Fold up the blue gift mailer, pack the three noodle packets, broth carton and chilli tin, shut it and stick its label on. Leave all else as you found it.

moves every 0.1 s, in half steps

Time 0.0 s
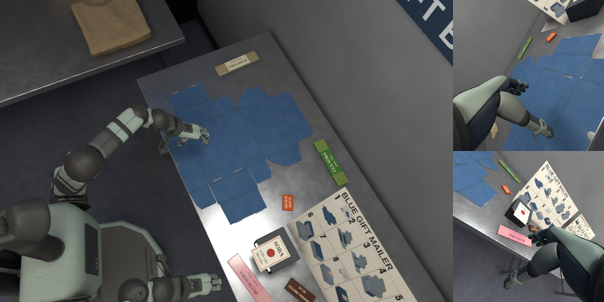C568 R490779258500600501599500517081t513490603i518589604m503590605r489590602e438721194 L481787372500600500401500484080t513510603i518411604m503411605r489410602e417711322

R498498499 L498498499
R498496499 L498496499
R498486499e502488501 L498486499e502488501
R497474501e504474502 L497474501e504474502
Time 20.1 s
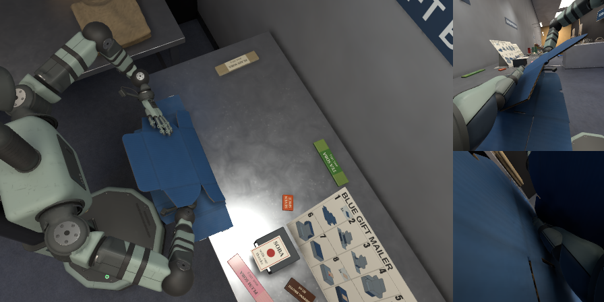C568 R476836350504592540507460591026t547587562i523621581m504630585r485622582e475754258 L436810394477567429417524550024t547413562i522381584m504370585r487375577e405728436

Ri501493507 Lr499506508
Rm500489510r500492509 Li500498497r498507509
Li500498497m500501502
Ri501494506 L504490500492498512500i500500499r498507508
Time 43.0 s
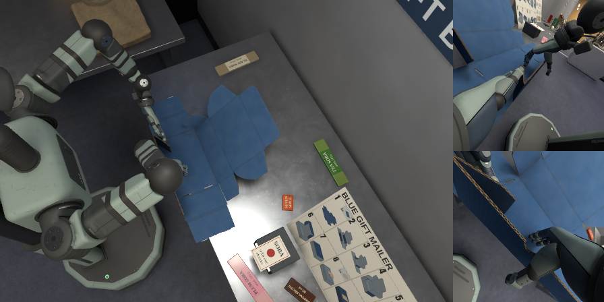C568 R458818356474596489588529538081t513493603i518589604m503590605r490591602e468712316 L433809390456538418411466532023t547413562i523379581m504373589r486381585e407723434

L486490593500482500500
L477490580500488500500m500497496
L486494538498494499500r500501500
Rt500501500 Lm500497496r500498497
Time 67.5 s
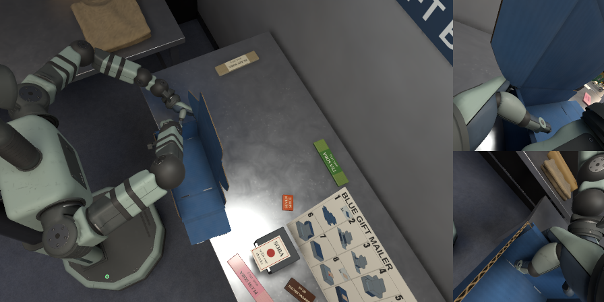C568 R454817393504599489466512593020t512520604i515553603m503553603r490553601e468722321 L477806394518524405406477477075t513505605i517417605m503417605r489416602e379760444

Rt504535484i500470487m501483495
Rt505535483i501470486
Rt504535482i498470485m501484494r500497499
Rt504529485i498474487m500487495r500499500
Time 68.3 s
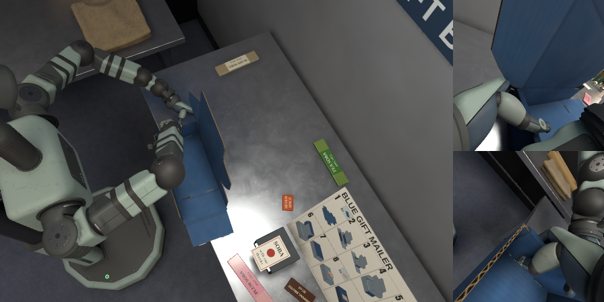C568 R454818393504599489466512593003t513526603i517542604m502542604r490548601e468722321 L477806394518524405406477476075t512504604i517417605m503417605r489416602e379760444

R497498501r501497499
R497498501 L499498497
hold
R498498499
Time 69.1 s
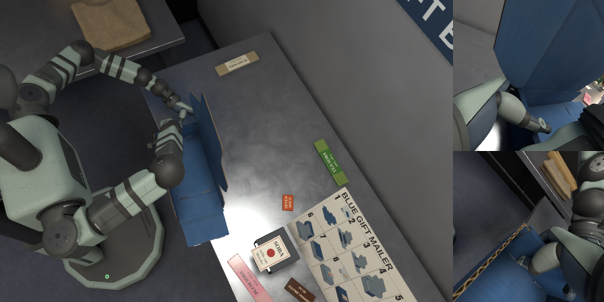C568 R454817394504599489466512593003t513526603i517542604m502542604r490546600e468722322 L477806394518524405406477477076t512505605i517417605m503417605r489416602e380760444

hold
R500498496 L497498496
R498496495
L497498496
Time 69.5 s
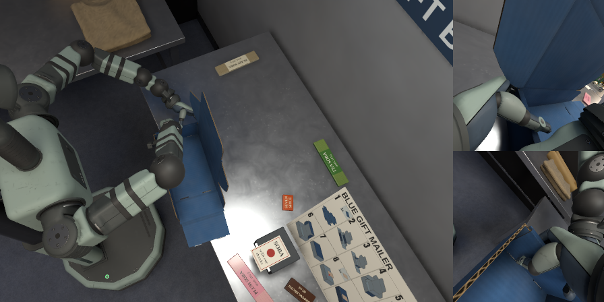C568 R454817393504599489466512593003t513526603i517542604m502542604r490546600e468722322 L477806394518524405406477476075t513505605i517417605m503417605r489416602e379760444

R499498497t504533482m503489493
Lt500500499
Rt503533482i498479487
Rt502526488i499483491m502491495r500500501 L499502497
R499500497t500519493i499487494m502493496r500501501 L499506497
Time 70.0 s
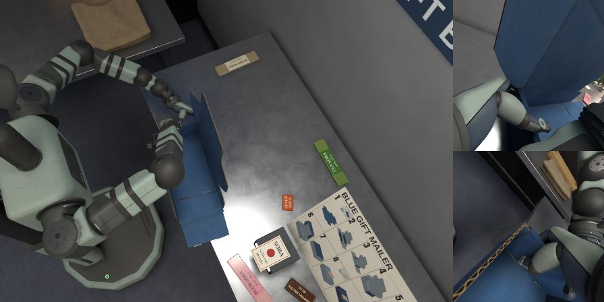C568 R454817393504599489466512593003t513526603i517542604m502542604r490546600e468722322 L477806394518524405406477476074t513504604i517417605m503417605r489416602e379760444

Rt499511496i499491496m502495497 L499510497
R499500497t499507498i500493497m501496497 L499512497
R499500497t499505499i500494498m500497498r499501501 L499512497t497499501
Rt499503499i500496498r499502501 L498514499
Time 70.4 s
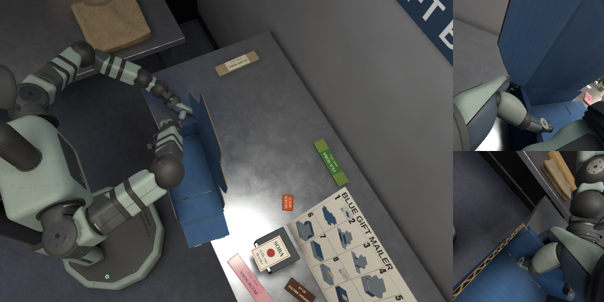C568 R453818393504599489466512593006t513524603i517542605m504542604r490547601e468722322 L477808394518524405406477477077t517507604i517417605m503417605r489416602e380761443

Rt499503499m500498499 L496516498t493497501
Rt499502499i500496498r500500501 L496518498t491494501
Rt499502500i500495498 L498518499t488493501
Rt499501500m500498499r500499500 Lt487492501
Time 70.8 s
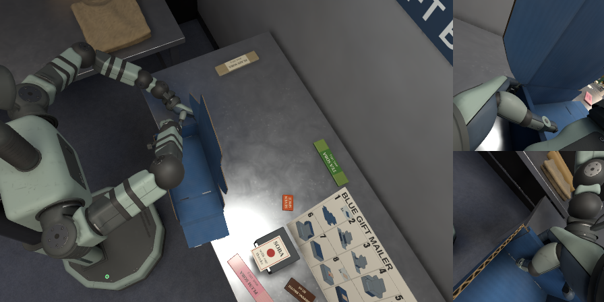C568 R454818393504599489466511593007t512523603i517543605m504543604r489548602e468723322 L477809394518524404406477477080t522509603i517417605m503417605r489416602e381762443

Rm499499499r500498499 Lt485491501
Ri500496499 Lt484490501
Lt483490501
Rm500499500 Lt481490501
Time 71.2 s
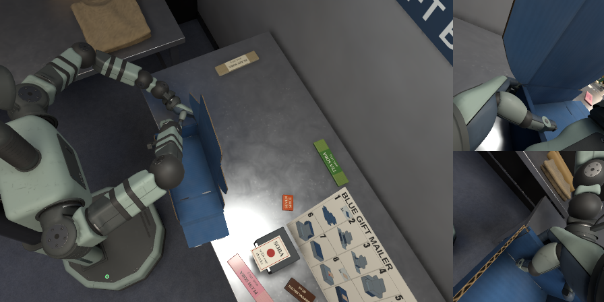C568 R453818393504599489466511593008t512523604i518543605m503543604r489546601e468723322 L477809394518524405406476477078t522507604i517417605m503417605r489416602e381762443

Rt500504500i499493498m501496500 Lt480490501
Rt501504500 Lt479489501
Lt478488500
Ri500494498 Lt476487500
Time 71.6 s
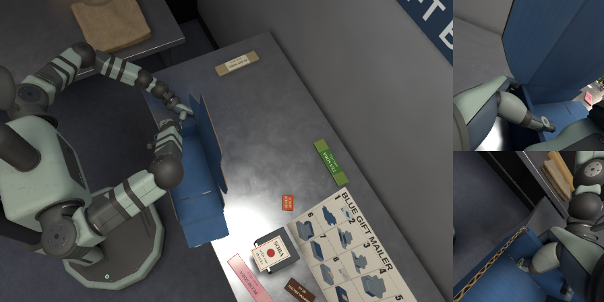C568 R453818393504599489466511593007t512523604i517542605m504542605r489546601e468723322 L477809394518524404406476477078t520508604i517417605m503417605r489416602e381762443

Ri500496498 L498516499t475486499
hold
Lt477485499
L497518501500498500500
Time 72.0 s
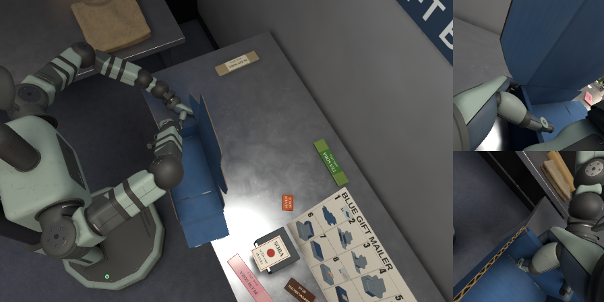C568 R453818394504599489466511593006t512523604i517541605m504542605r489546601e468723322 L477808394518524404406476477077t517506604i517417605m503417605r489416602e381761443

L501512503497498510500
L505506504494500522500t478486499
L509502504492500525500t481486499
L507500514492500521500t485486499
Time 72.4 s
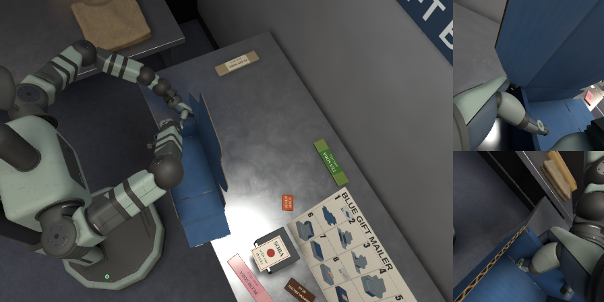C568 R453818394504599489466511593006t512522604i517540605m504541605r489546601e468723322 L478808394515522404411461477075t506505604i517417605m503417605r490416602e383759443

L493496543494500513500t490487500
L480496575t494489500r500502501
Rt502505499 L472494591t497493500
L470490594t498496500
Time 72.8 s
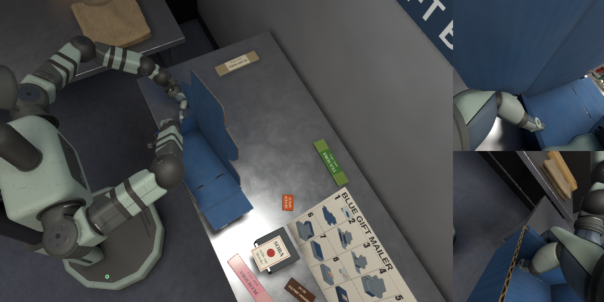C568 R454818394504599489466512593006t510522604i517540605m504543605r489547602e467722322 L475806407514520403413455478067t506497605i517417605m503417605r490417602e381755445

L469490594t497498500
R500498496500500500500t505506499i501500500 L467488582t506505500r500499500
L452486559t510509500
L434478535t509509500
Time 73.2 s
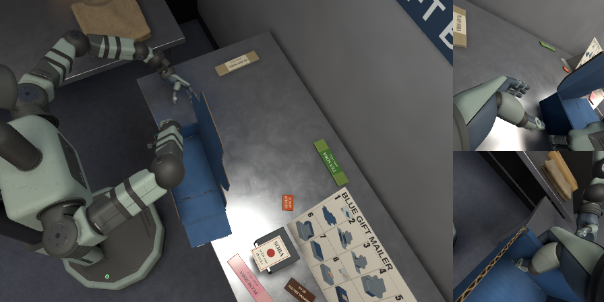C568 R454818393504599489466512593006t514521605i518540605m504541605r489546601e468722322 L467804425514521403413456478069t506498605i517417605m503417605r490417603e375751448

R499500497 L412474507e422482516
L409474490t503503499e415482510
L443482488e448488502
Rt500506498i499498499 Lt501500500
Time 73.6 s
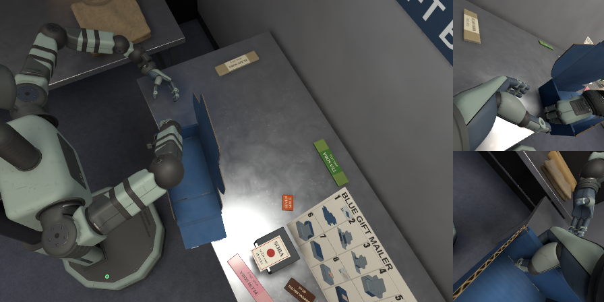C568 R453818393504599489466512593006t514521605i518540605m504540604r489546601e468722322 L451799426514521403413456478074t512504604i517417605m503417605r490416603e359747450

L502500496
hold
Ri500499500
hold
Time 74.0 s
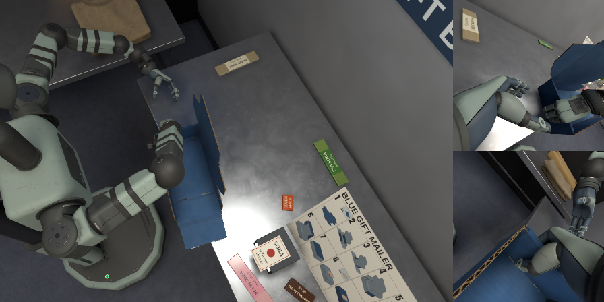C568 R454818393504599489466512593006t514521604i517540605m504540604r489546601e468722322 L451800426514521403413456478075t512504605i517417605m503417605r490416603e359747450

L496498498
Ri500497499
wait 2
Rt500504500i499498499m500499500 Lt500499500i500502500m500503500r500501499
Rt500501500i500499500m500499500 Lt500496500i500506500m500506500r500504499
